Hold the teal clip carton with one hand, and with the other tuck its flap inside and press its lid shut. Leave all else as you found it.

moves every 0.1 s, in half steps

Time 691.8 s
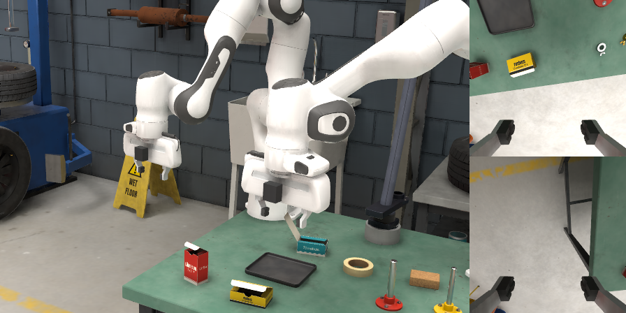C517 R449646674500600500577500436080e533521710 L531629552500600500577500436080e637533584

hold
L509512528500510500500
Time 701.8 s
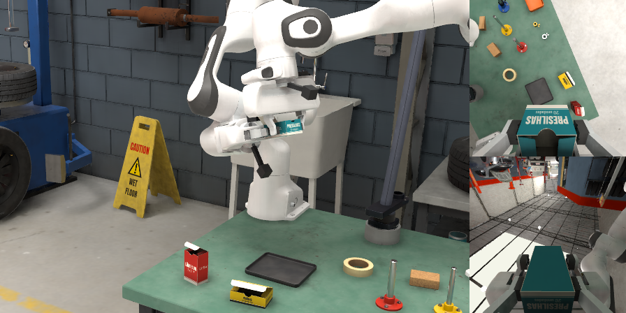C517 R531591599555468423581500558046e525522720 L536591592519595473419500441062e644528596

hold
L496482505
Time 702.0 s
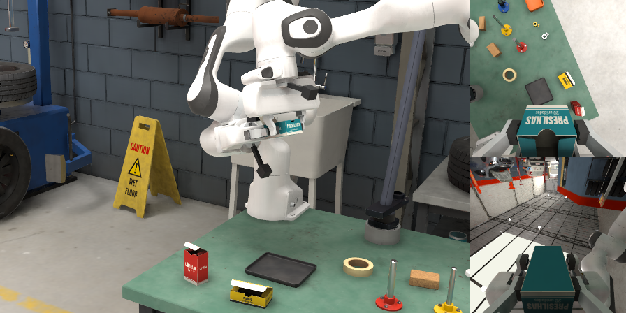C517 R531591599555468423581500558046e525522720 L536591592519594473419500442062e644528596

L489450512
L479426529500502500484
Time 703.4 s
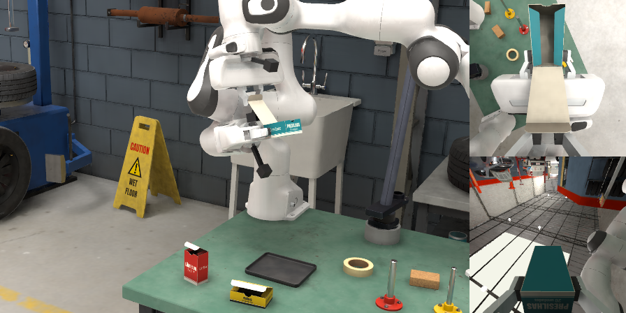C517 R531591599555468423581500558046e525522720 L517580618519594473419500442014e618546603

L537462448506478513500
R500500500 L541472443509458520500
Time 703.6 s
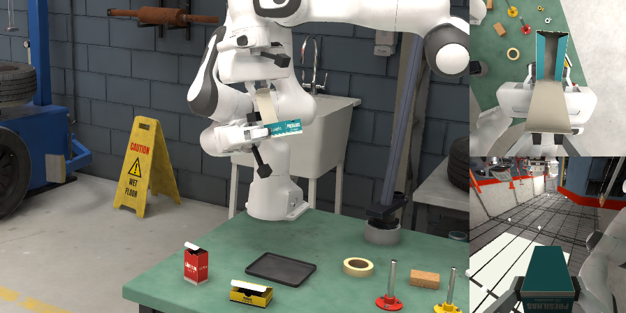C517 R531591599555468423581500558046e525522720 L521576612516596477426497433014e625539600

L539486444516434530500
L538494447524416535500
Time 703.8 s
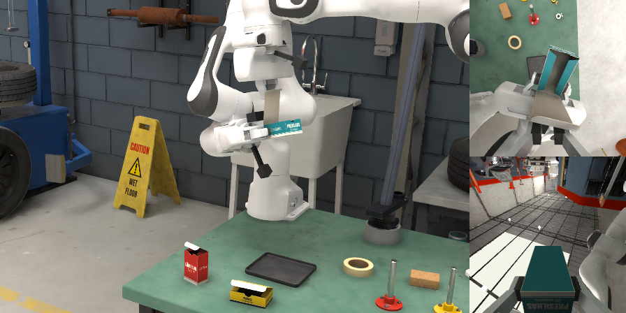C517 R531591599555468423581500558046e525522720 L524575608512598484440494420014e635532597

L537498448530406533500
L535492449535404527500
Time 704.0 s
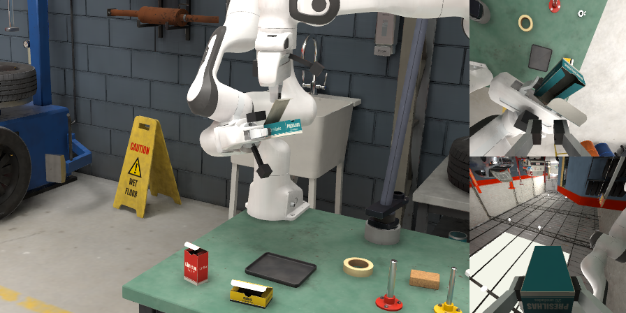C517 R531591599555468423581500558046e525522720 L528575602503600497472498404014e647527596

L535482449538406520500
L535474449542408515500
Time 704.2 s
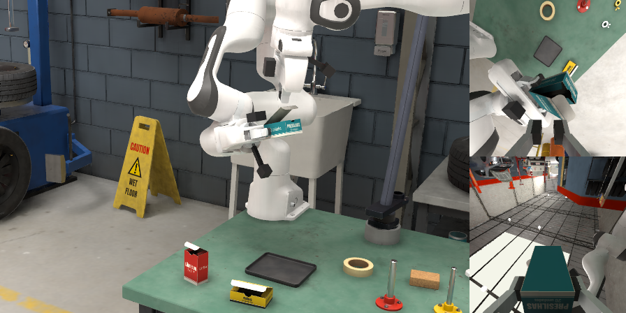C517 R531591599555468423581500558046e525522720 L533572595491599513516515402014e656524597

L533472453546410510500
L528476459541426503500
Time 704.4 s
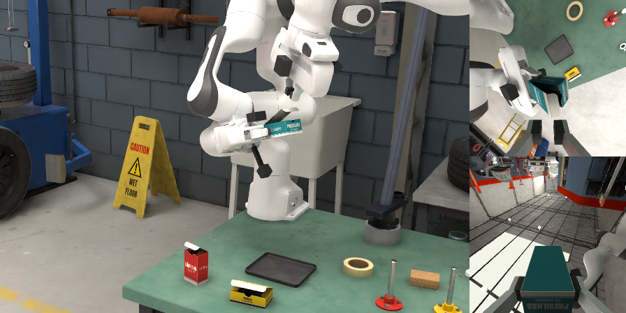C517 R531591599555468423581500558046e525522720 L537569590482595525546531417014e663522598

L514488478523462501500
hold
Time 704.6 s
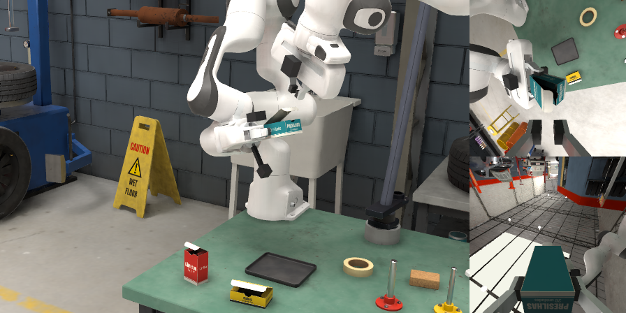C517 R531591599555468423581500558046e525522720 L538568589479593530554536424014e667522599

L500502500
R500500500
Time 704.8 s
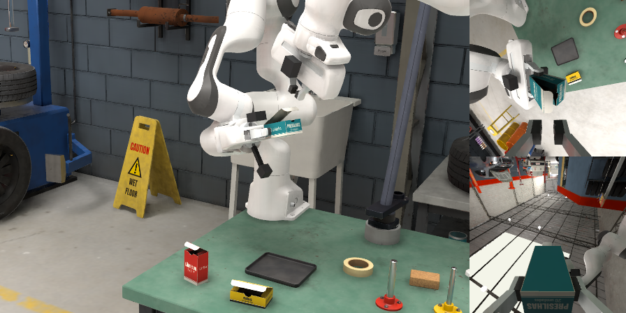C517 R531591599555468423581500558046e525522720 L538569589479593529554536424014e667522599

L498508504499500498500
L493530515
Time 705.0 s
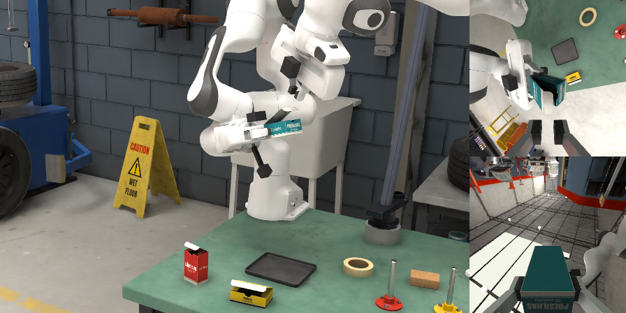C517 R531591599555468423581500558046e525522720 L537570589479593529554536424014e666522599

L489544522496500498500
L489536520
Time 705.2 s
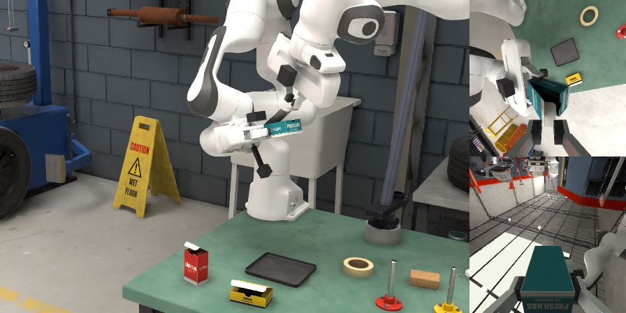C517 R531591599555468423581500558046e525522720 L536575592480594528555534424014e665522599

L492520513500500500500
L495512506
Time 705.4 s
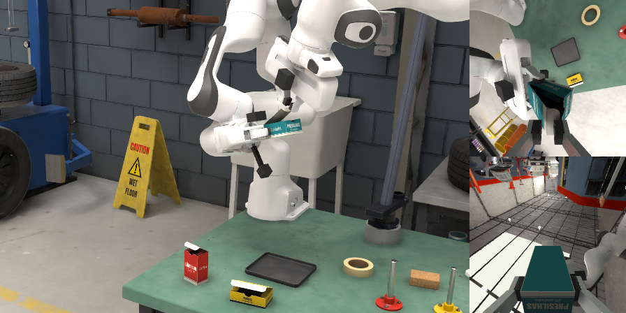C517 R531591599555468423581500558046e525522720 L535577593480594528555534424014e664522599

L498512504
L502518499
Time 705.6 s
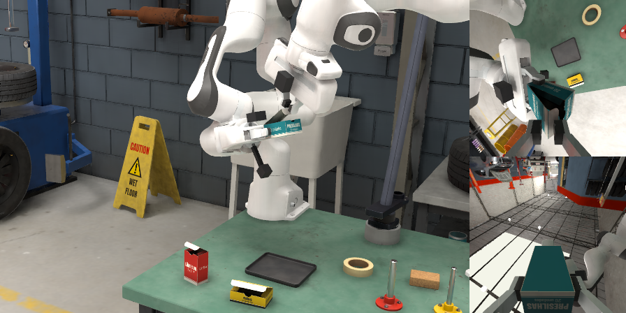C517 R531591599555468423581500558046e525522720 L535578593480594528555534424014e664522598

L504520495
L505516494
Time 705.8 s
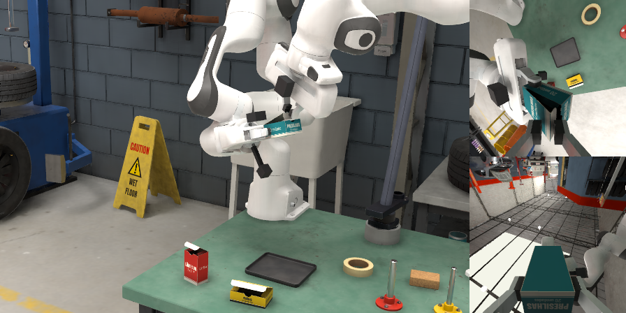C517 R531591599555468423581500558046e525522720 L536580592480594528555534424014e664522598

L504508495
L504506495
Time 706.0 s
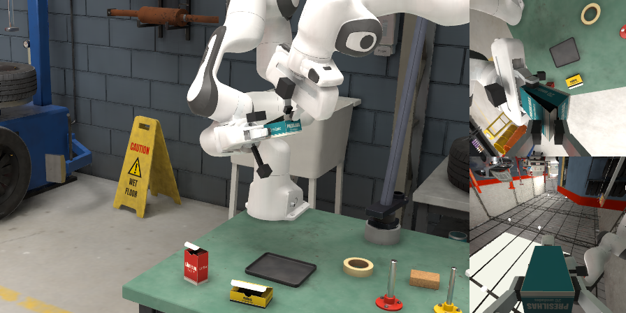C517 R531591599555468423581500558046e525522720 L536581592480594528555535424014e664522599

L504504492
L506504491
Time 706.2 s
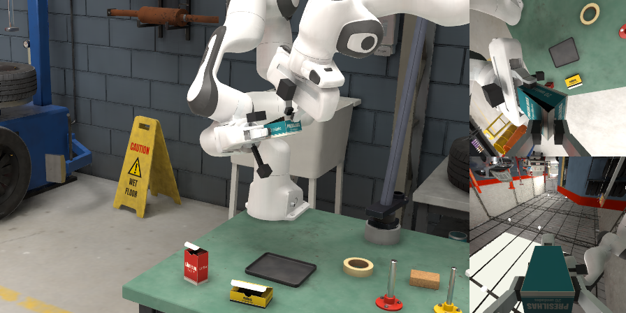C517 R531591599555468423581500558046e525522720 L537582591480594528555535424014e665522599

L504508492
L505512494
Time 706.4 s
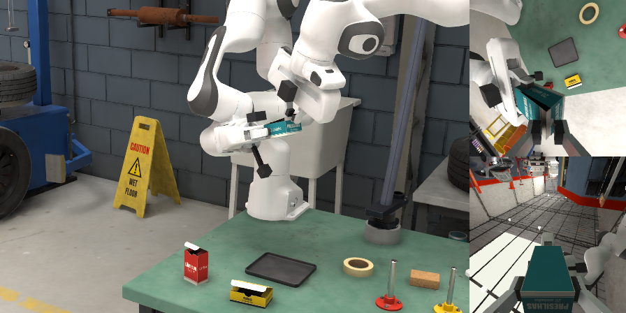C517 R531591599555468423581500558046e525522720 L537582590480594528554535424014e665522599

L504514495
L502510496
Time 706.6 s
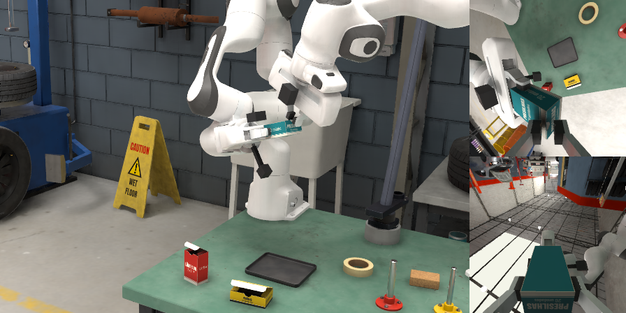C517 R531591599555468423581500558046e525522720 L538584590480594528555535424014e665522599

L500498500
L499476503
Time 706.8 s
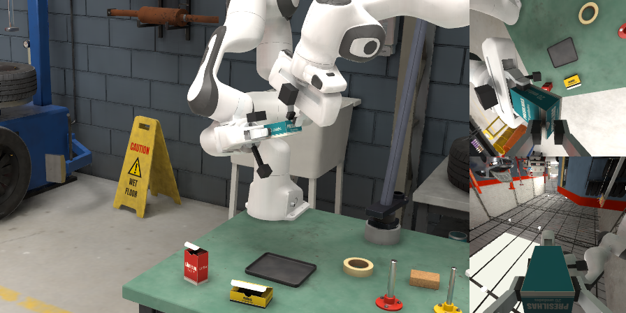C517 R531591599555468423581500558046e525522720 L538583590480594528555535424014e665522599

L496464505
L497476502
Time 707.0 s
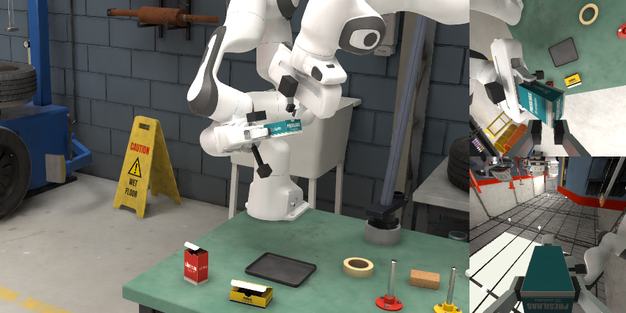C517 R531591599555468423581500558046e525522720 L537580590480594528555535424014e666522599

hold
L500502500
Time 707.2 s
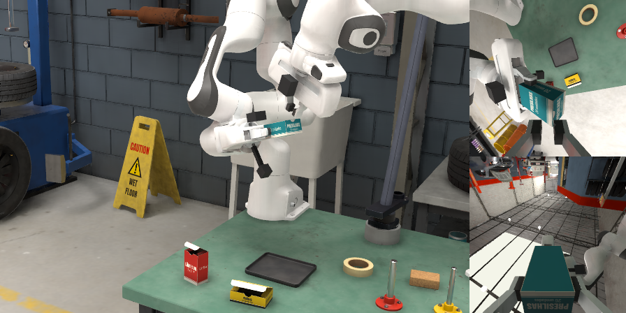C517 R531591599555468423581500558046e525522720 L537579590480594528555534424014e665522599

hold
L498500504496512498509
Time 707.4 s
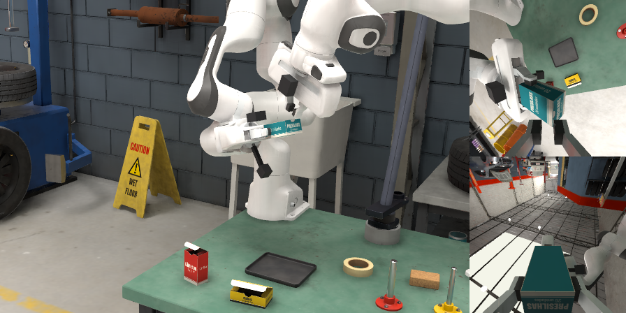C517 R531591599555468423581500558046e525522720 L537579590480594528555534424014e665522599

L495498511488540494500
L493498517481564486514
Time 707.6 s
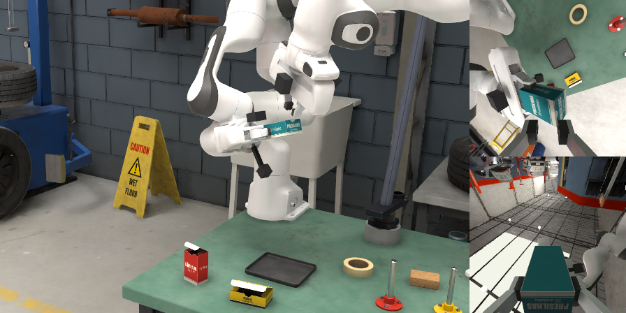C517 R531591599555468423581500558046e525522720 L537579592488596525539528412029e663522598

L489498520479574483500
L490500517479574483509
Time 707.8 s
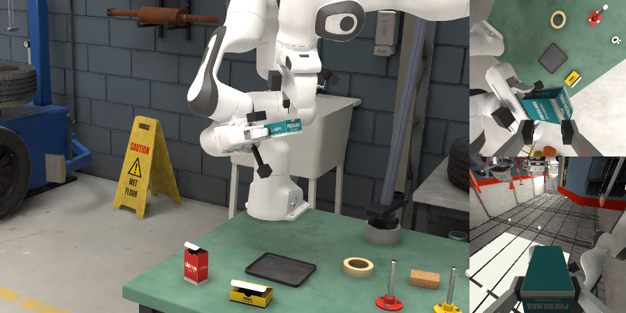C517 R531591599555468423581500558046e525522720 L535579594501598519514519403038e656524596

L491500511480574485500
L494502509480574485511
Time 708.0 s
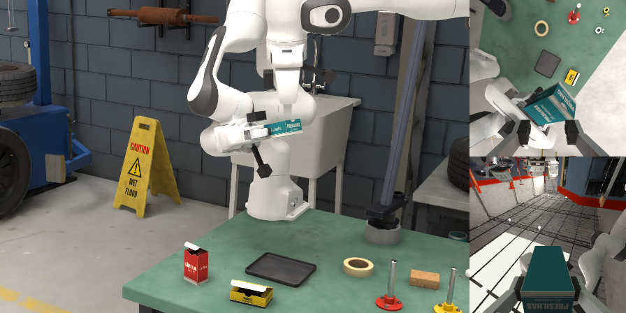C517 R531591599555468423581500558046e525522720 L535579595510599510486511402048e650525594

L496506505479572483500
L498506504477572484511
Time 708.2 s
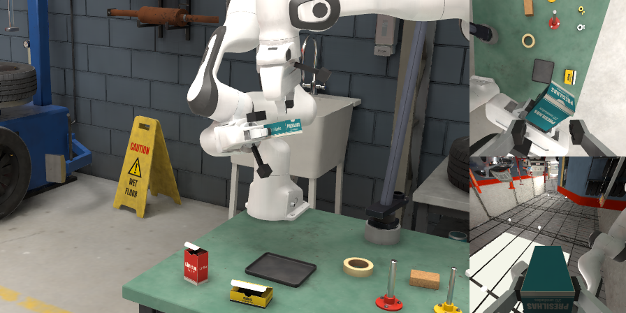C517 R531591599555468423581500558046e525522720 L534579595517599498460505408059e646527594

L497506502478574486500
L498508501480568485507
